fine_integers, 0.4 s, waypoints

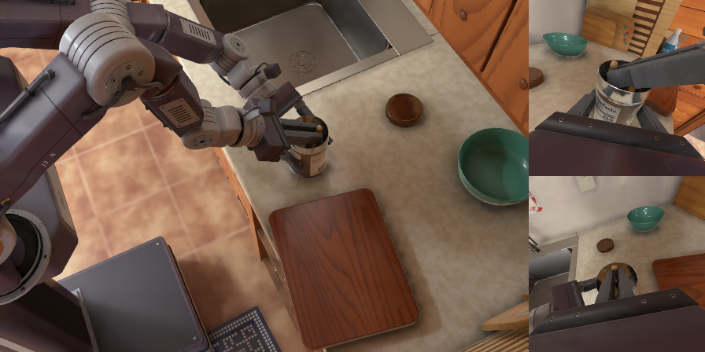R 608 -102 117, 80 -6 -60, -8 -100 0, 11. L 604 -109 55, 29 -86 -42, -95 -32 0, 77. Camera 332 -598 1028, 15 44 -89, 91 -42 -6
60844,-10203,11688,27748,-1175,13946,1114,60395,-10857,5527,18075,-12906,11568,7721

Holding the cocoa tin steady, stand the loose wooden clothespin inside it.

60889,-10235,11698,27751,-1178,13939,2613,60403,-10875,5498,18109,-12912,11573,7267
